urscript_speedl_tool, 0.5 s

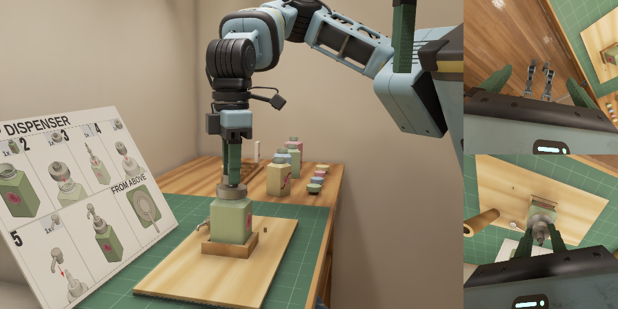R 0 193 814, 1 100 0, 24 0 -97, 32. L 221 -7 476, 0 100 0, -42 0 91, 110. Base. Camera 349, 0 19 98, 100 0 0

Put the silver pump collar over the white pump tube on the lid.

speedl(in_tool([0.001, 0.001, 0.002, 0.00, 0.00, 2.12]), a=5) # right
rq_move(208) # right
speedl(in_tool([0.000, 0.000, 0.000, 0.00, 0.00, 0.00]), a=5) # left
rq_move(0) # left
set_base([0.000, 0.000, 0.000])
